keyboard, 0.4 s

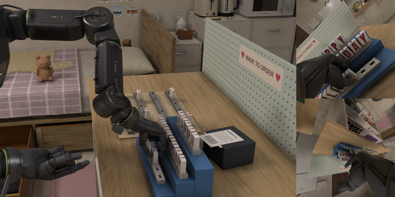R -130 402 649, 96 -25 13, 9 71 70, 29, tips 12 11 104, 12 68 105, 5 37 62, -9 34 56, -18 33 50. L 24 557 945, 16 99 2, -97 16 -16, 16, tips 13 -24 104, 19 -52 105, 6 -52 105, -8 -36 47, -19 -35 43. Base. Camera 627, 0 38 92, 100 -1 0

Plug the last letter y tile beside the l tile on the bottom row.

L> a1 r5 z14 thumb -1 5 1 index 0 -6 0 middle -1 -7 1 ring 0 1 7 little 1 1 5
